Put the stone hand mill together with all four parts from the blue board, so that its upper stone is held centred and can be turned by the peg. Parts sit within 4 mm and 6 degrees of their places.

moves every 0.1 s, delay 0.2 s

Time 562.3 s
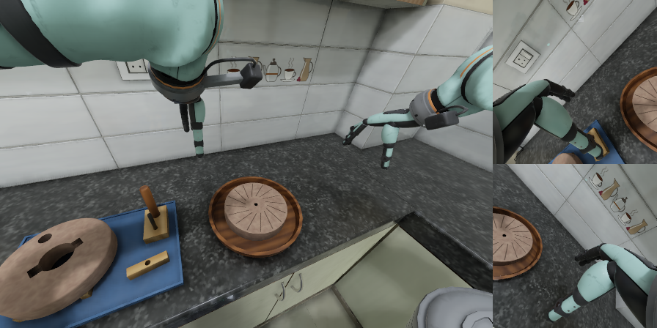C538 R574547330500600499463501593081t513490603i518589604m503590605e626518250 L481538320500600499537500407081t513510603i518411604m503410605e424502261 E478529

E519507
R500499500 E546518
E572528
E581532
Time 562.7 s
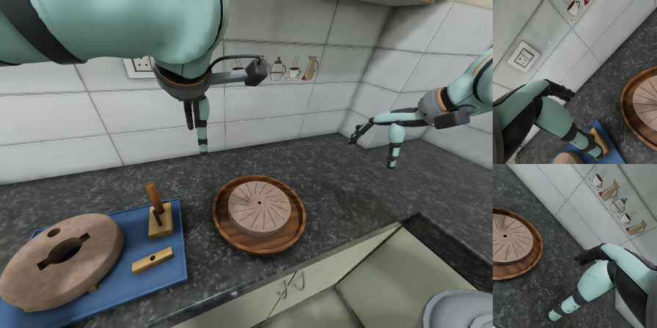C540 R582546325500600500469500595081t513490603i518589604m503590605e628517242 L488537322500600500531500405081t513510603i518411604m503410605e428501268 E482531

E567526
hold
hold
L499499499
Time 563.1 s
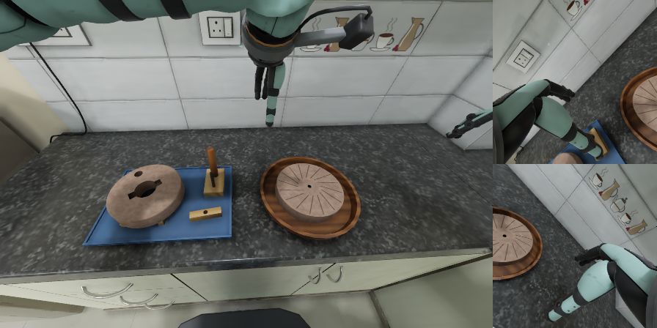C547 R607543300500600500498500600081t513490603i518589604m503590605e627515207 L517534324500600500502500400081t513510603i518411604m503410605e443499290 E499537

hold
hold
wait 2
R489500501500497500500t500505501i500495501m500495500 L491501498500503500500t500496501i500504501m500505500
R478502504500493500500t500510501i500490501m500489500 L481505498500507500500t500490503i500506502m500504501
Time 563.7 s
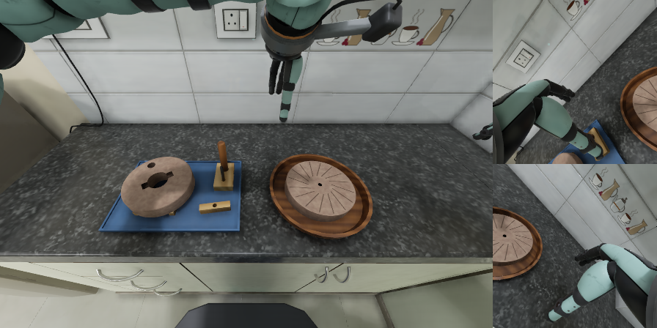C547 R608543298500600500500500600081t513490603i518589604m503590605e627515205 L519534324500600500500500400081t513510603i518411604m503410605e444499291 E500538

R465505508500488500500t500511501i500488501m500488500 L469511499500512500500t500499500i500501500m500502500
R455507512500484500500t500513500i500488500m500488500 L460514499500515500500t500493501i500504501m500502500
R450507513500483500500t500512500i500489500m500488500 L455515499500516500500t500502500i500501500
R448508513500483500500t500511500i500489500m500488500 L454516499499517500500
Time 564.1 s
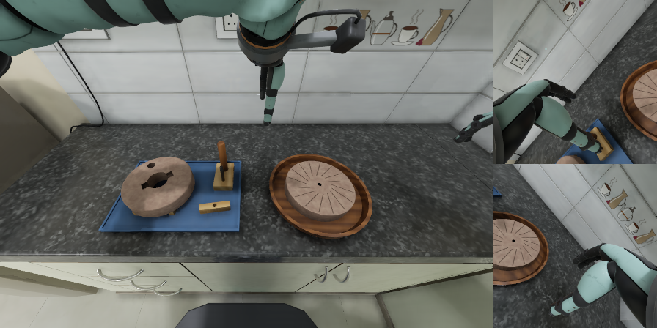C547 R597546301500600499487501599066t513499605i518578606m503579605e629515214 L509538324500600500486500401078t513505605i518415606m503414606e428506293 E500538

R449508512501482501500t500513500i500489500m500488500 L454516498499518500500e447538493
R450508512501482501500t500512500i500489500m500488500 L454516497499518500500
R449508512500482500500t500503500i500498500m500499500 L454516498500518500500
R448509513500482500500t501516497i500489498m500494499 L453517498500518501500
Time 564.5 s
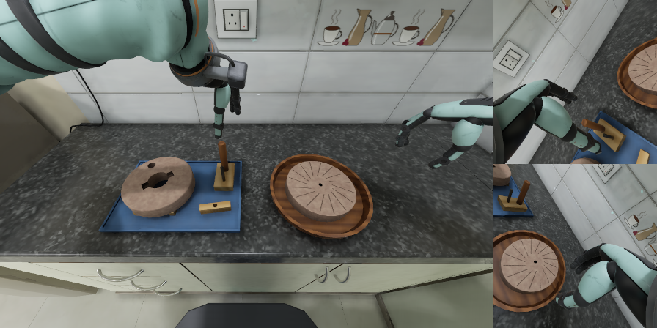C547 R578549306500600499464501593043t513511605i518566606m503567605e632517228 L492545323500600500464500407076t513506605i518420607m503415605e411517291 E500538

R448508513501482501500t500502500i500496500m500497500e487512558 L453517498499518501500
R449508513501482501500i500498500m500497500 L454516498499518500500
R449508512500482500500t501512497i500491498m500494499 L454516498499518500500
R449508512500483501500t500499500i500501500m500499500 L454517498500518500500
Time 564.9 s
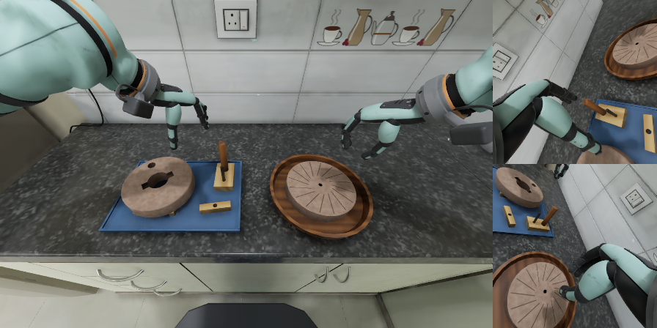C547 R552554313501600500437501578022t513523604i518556605m503559605e628525260 L469553323500600501437500423076t513506604i518420607m503415605e387533276 E500538

R450509513501483501500 L454516499500518500500
R450509513501482501500i500505501 L454516499500517501500
R451509513501482501500 L455516498499517501500
R451509513501483500500 L456516498499518500500
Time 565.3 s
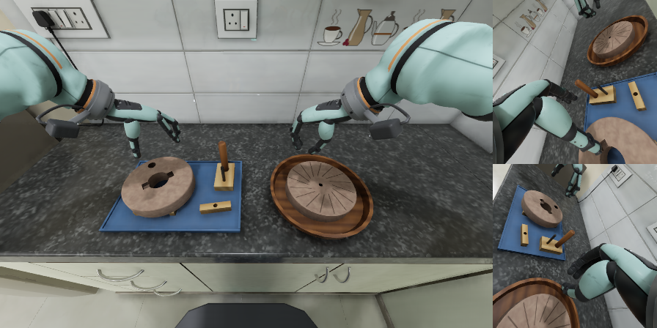C547 R530559319501600499418501558021t513523604i518556605m503557605e614531282 L449561322501600501418501443076t513506604i518420607m503415605e377538261 E500538

R451508514501483500500 L457516498500518500500
R451509514501483501500 L460514498500516501500
R452511513501483501500 L470510499500512501500
R454513513501484501500 L481507499500508501500
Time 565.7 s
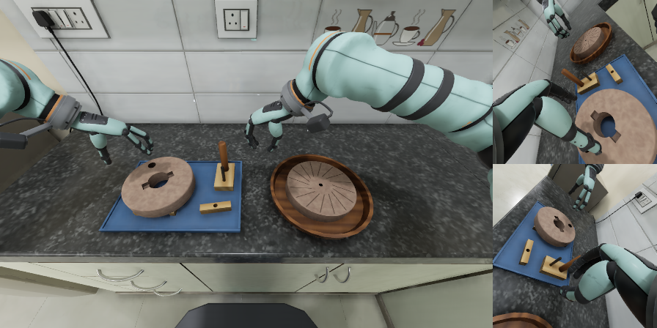C547 R507563326501600499406501533024t513521604i518557605m503558605e594537297 L430569322501600501406502466076t513506604i518420607m503415605e373540253 E500538

R463520511501487501500 L491503498500504501500
R474527508501491501500
R487525504501496501500
R495520502
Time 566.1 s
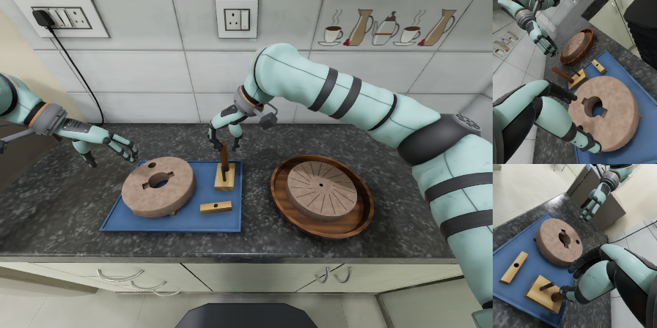C547 R488571331501600499401501511024t513521604i518557605m503558605e576545303 L422572322501600501403501476076t513506604i518420607m503415605e373541252 E500538

R500511501
hold
hold
hold
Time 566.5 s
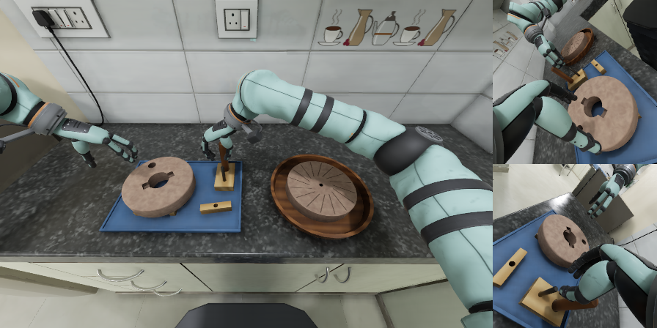C547 R485579332501600500400501509024t513521604i518557605m503558605e574548303 L422572322501600501403501476076t513506604i518420607m503415605e373541252 E500538

hold
hold
R502497499 L502497498
R503497498
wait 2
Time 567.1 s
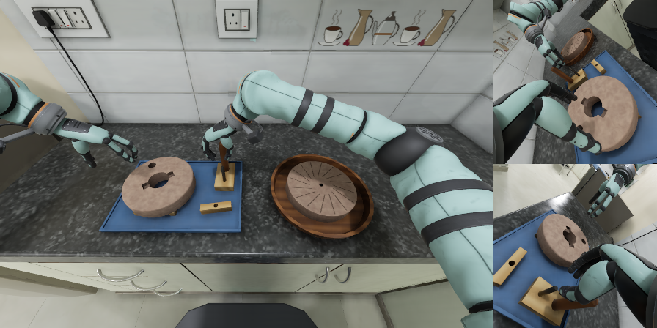C547 R486578332500600500400500509024t513521604i518557605m503558605e575548303 L422572322501600501403501476076t513506604i518420607m503415605e373540252 E500538

R502509500
R503519502
R503521501
R502520500t500502500i500498500m500497500
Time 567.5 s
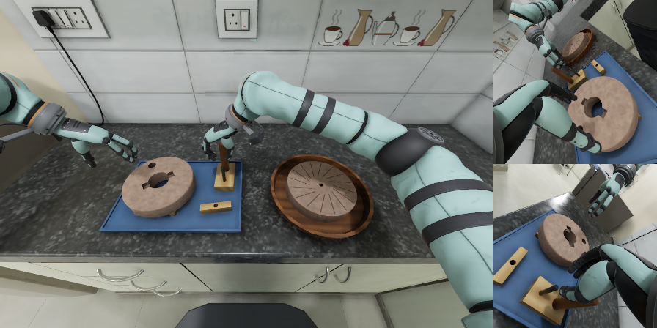C547 R486582332500600500400500509024t513521604i518557605m503558605e575551303 L422572322501600501403501476076t513506604i518420607m503415605e373541252 E500538

R501520499i500499500m500499500
R501519499t500506499i500497499m500498499
R501516499t500503500i500497500m500497500
R501514499500500501500i500498500m500499500
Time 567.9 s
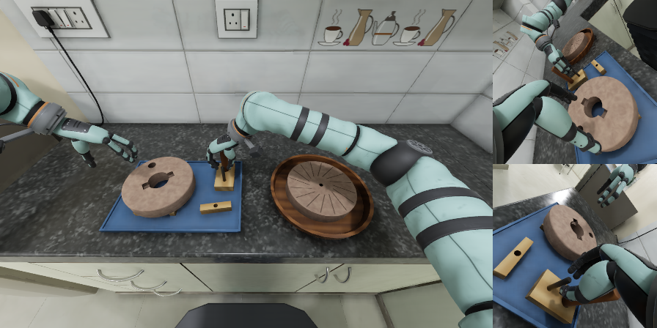C547 R486591332500600500400500509021t513523604i518556605m503556605e576557302 L422572322501600501403501476076t513506604i518420607m503415605e373540252 E500538

R501507499t500499501i500500501
Rt500499500m500499500
Rt500505499i500497499m500498499
Rt500504500i500496500m500496500
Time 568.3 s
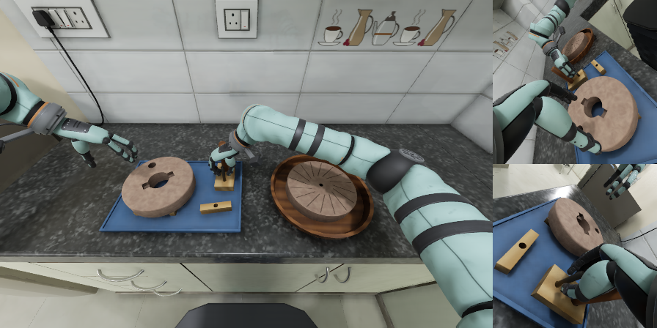C547 R486596333500600500400500509017t513525604i518554605m503555605e576560301 L422572322501600501403501476076t513506604i518420607m503415605e373540252 E500538

Ri500495500m500496500
R501499499t500502501m500496501
Rt500503500i500495500m500496500
Rt500504500i500495500m500495500
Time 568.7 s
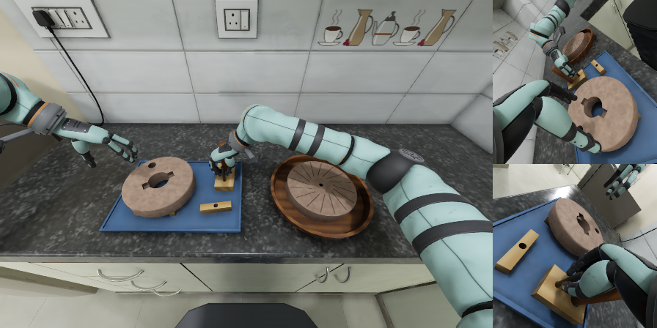C547 R486596333500600500400500509009t513528604i518550605m504550605e576560302 L422572322501600501403501476076t513506604i518420607m503415605e373540252 E500538

Rt500505500i500494500m500495500
Rt500499500i500500499m500495500
Rt500501500i500499499m500497500
Rt501506498i499495498m500499499
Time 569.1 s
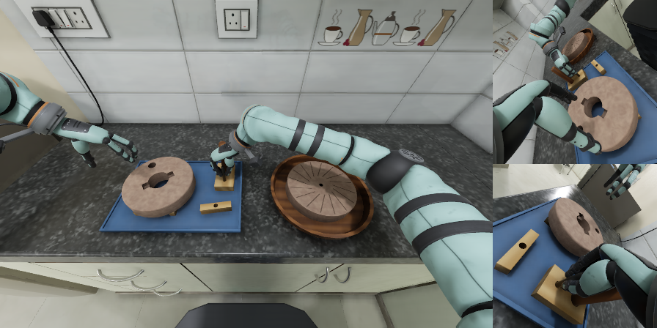C547 R486596333500600500400500509004t513530605i518547606m503546606e576560302 L422572322501600501403501476076t513506604i518420607m503415605e373540252 E500538

Rt501511497i499492498
Rt501509497i499494498
Ri500494498m500499499
Rm500498499
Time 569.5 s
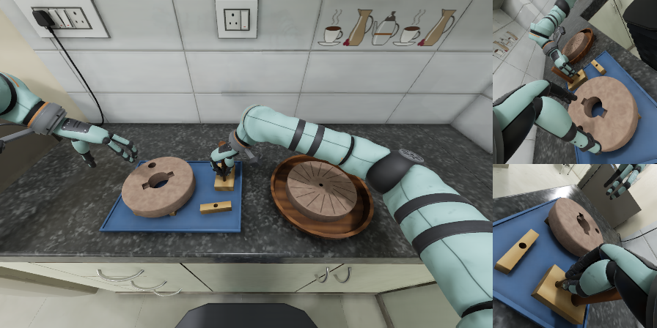C547 R486597333500600500400500509002t513531605i518546606m503546605e576560301 L422572322501600501403501476076t513506604i518420607m503415605e373540252 E500538

hold
hold
R501488499t501508498i499494498
R502477498
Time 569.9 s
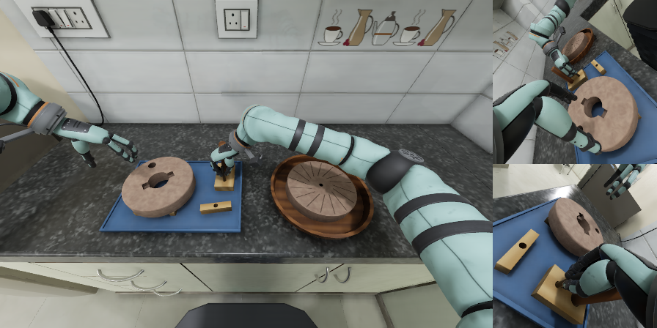C547 R486597333500600500400500509002t513531604i518546606m503546605e576560301 L422572322501600501403501476076t513506604i518420607m503415605e373540252 E500538

R509469498m500497499
R517464497500501500500
R530467495500503500500t501509497i499493498
R542473495500504500500i499492497m501497498
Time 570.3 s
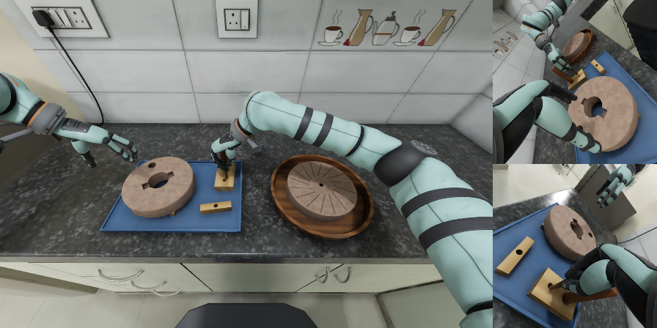C547 R489586332500600500400500510002t513532605i518546606m503545605e577555302 L423572322501600501403501476076t513506604i518420607m503415605e373540252 E500538

R549484494500503500500
R552492494499503500500
R553497494499503499500t501510497
R554499494499503499500
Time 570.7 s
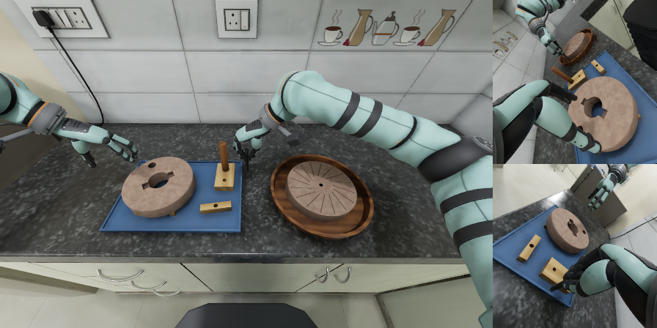C547 R510577330499600501401499516002t512531605i518546606m504545605e597549296 L422571322501600501403501476076t513506604i518420607m503415605e373541252 E500538

R554499493499503500500
R554500493499503500500
R554500494499504499500
R553500494499504499500
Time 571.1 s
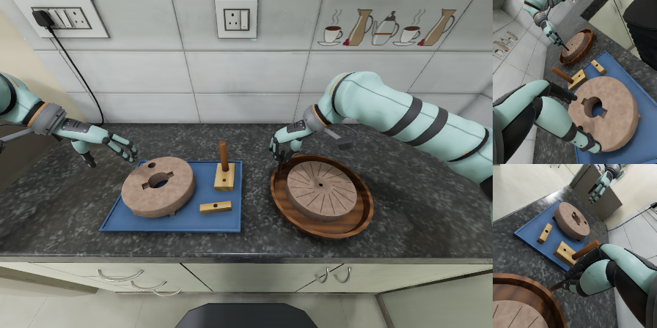C547 R533577327499600500402499520002t512531605i518546606m504545605e615548283 L422572322501600501403501476076t513506604i518420607m503415605e373541252 E500538

R551502494500503499500
R547506494500502499500
R534510496
R520512498499501500500
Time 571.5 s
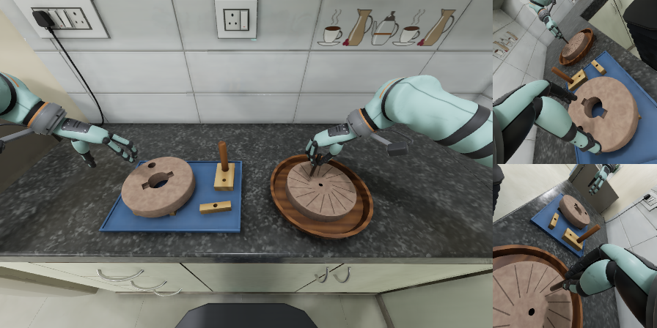C547 R555578325500600501403499525002t512531605i518546606m504545605e627546268 L422571322501600501403501476076t513506604i518420607m503415605e373541252 E500538

R508508499t502509497i500495498m500498499
R502502499t502507497
hold
Rt502507498
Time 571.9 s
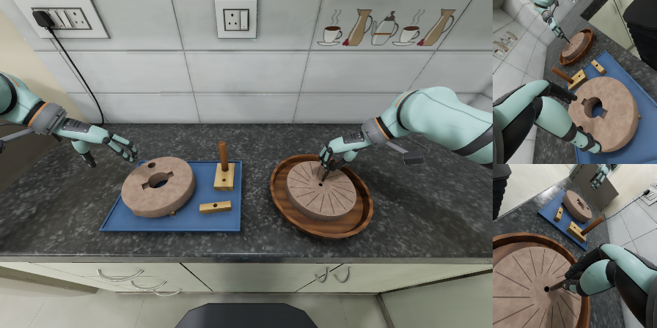C547 R560582325499600500403499526002t512532605i518546606m504546605e629547265 L422571322501600501403501476076t513506604i518420607m503415605e373541252 E500538

hold
hold
hold
R500499499
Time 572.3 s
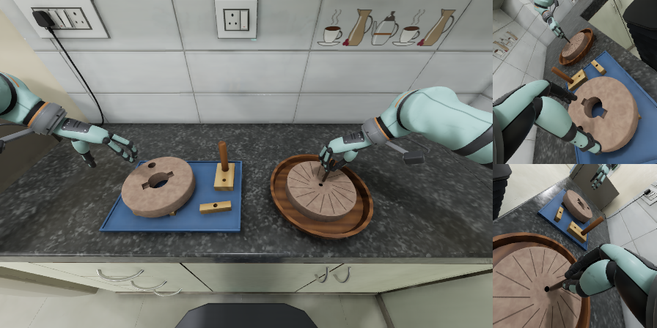C547 R560582325500600500403500526002t513531604i518546606m504546605e629546265 L422571322501600501403501476076t513506604i518420607m503415605e373541252 E500538

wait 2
R500502498500500501500
R500505497499500503500
R500506497499500503500
R501505498
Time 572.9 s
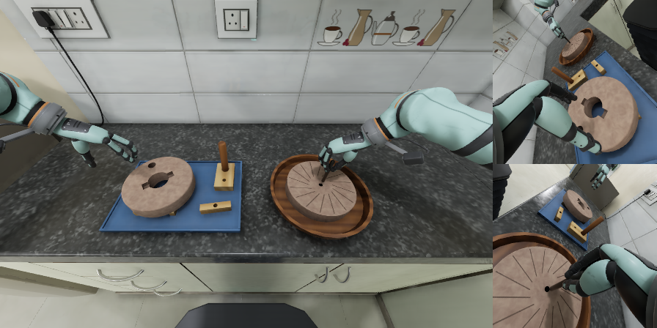C547 R560583325498600499403499526002t513531605i518546606m504546605e629548265 L422571322501600501403501476076t513506604i518420607m503415605e373541252 E500538

R501505499500500501500
R500505499
R500505499
R500505499
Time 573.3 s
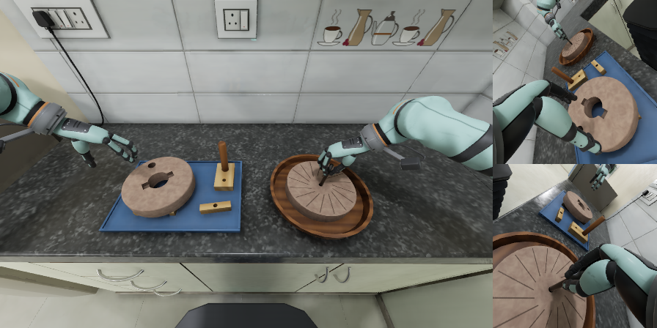C547 R560586324496600498403496526002t513531605i518546606m504546605e629549264 L422571322501600501403501476076t513506604i518420607m503415605e373541252 E500538

R500503499
hold
hold
hold
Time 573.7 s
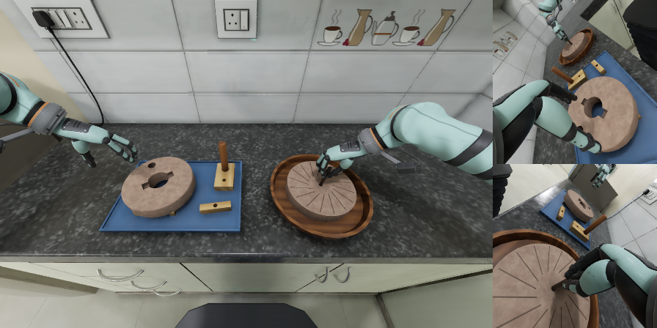C547 R560589324496600498403496526002t513531605i518546606m504546605e629550264 L422571322501600501403501476076t513506604i518420607m503415605e373541252 E500538

R500504499
R500509499
R500510499
R500509499
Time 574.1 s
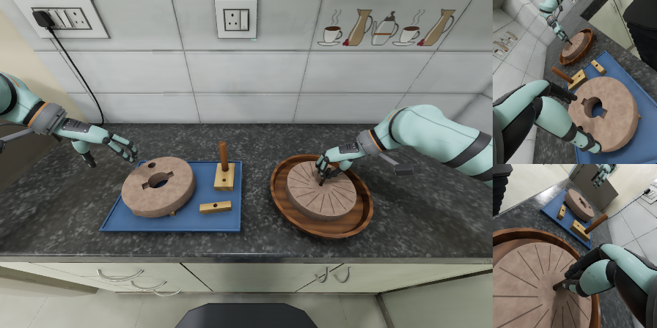C547 R560591324496600498403496526002t513531605i518546606m504546605e629551264 L422571322501600501403501476076t513506604i518420607m503415605e373541252 E500538

R501505498
hold
R500499499
hold
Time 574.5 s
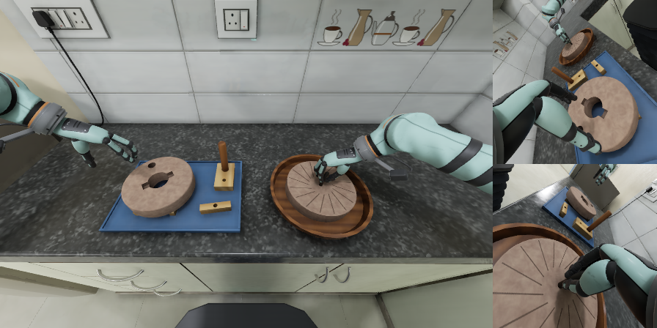C547 R560594324496600498404496526002t513531605i518546606m504546605e629553264 L422571322501600501403501476076t513506604i518420607m503415605e373541252 E500538

Ri499495499
Rt502502499i500502501m500501500
Rt501488502i501513502m500508502
Rt500476502i502533501m500526503
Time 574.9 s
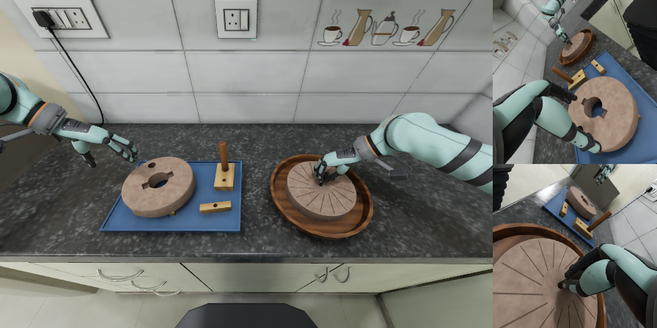C547 R560594324496600498404496526002t513531605i518547606m504546605e629553264 L422572322501600501403501476076t513506604i518420607m503415605e373541252 E500538

Rt499463500i502536499m501537501
R500499499t499468498i500526498m502536499
Rt500478496i500515496m502523497
Rt500489497i500508498
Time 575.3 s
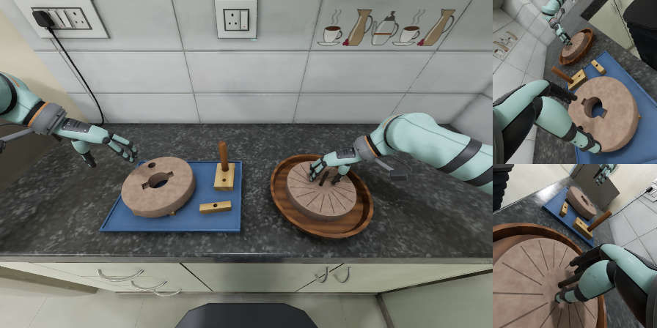C547 R560594324496600498403496526067t513500606i520581607m504579607e629553264 L422571322501600501403501476076t513506604i518420607m503415605e373541252 E500538

hold
hold
hold
hold
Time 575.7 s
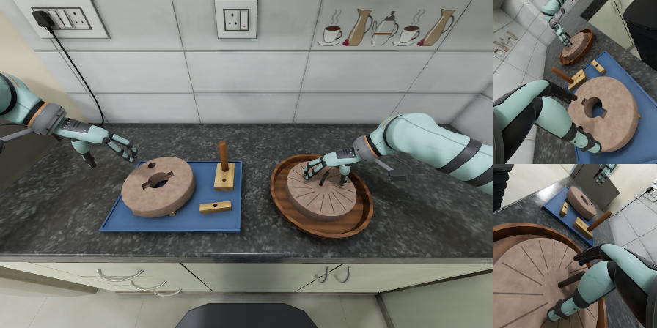C547 R560594324496600498403496526081t513490603i520589604m505590605e629553264 L422571322501600501403501476076t513506604i518420607m503415605e373541252 E500538

R500489499
R500479499t500505501i500496501m500497500
R498471499t500507502m500498500
R494465499500499500500t500514503i499493502m500495501
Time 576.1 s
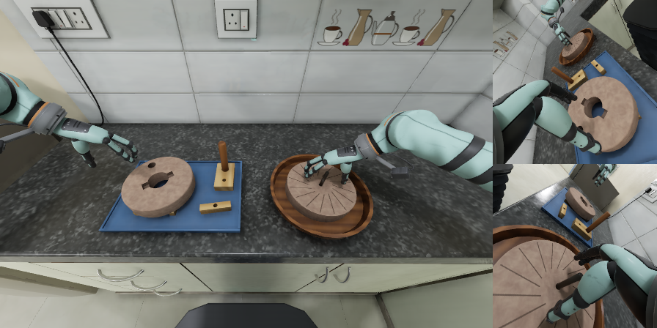C547 R560590324496600499403496526081t513490603i520588605m505589605e629551264 L422571322501600501403501476076t513506604i518420607m503415605e373541252 E500538

R483462499500496500500t500501500i500499500m500497500
R472463500500494500500t500498500
R462471502500493499500
R455479502500493499500
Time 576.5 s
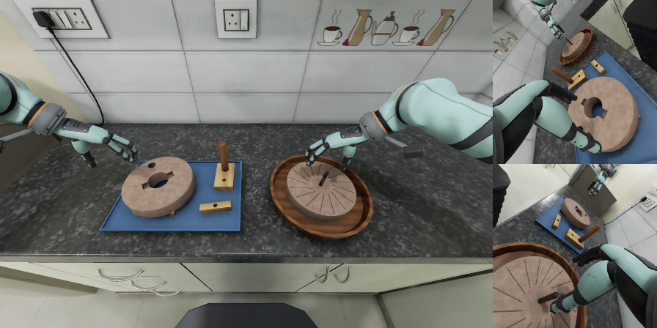C547 R554576325496600499403496522074t513498605i520583606m505585605e627547268 L422571322500600501403501476076t513506604i518420607m503415605e373541252 E500538

R451488502501493500500
R450494501501493500500
R450497501501494500500
R450498501501494501500
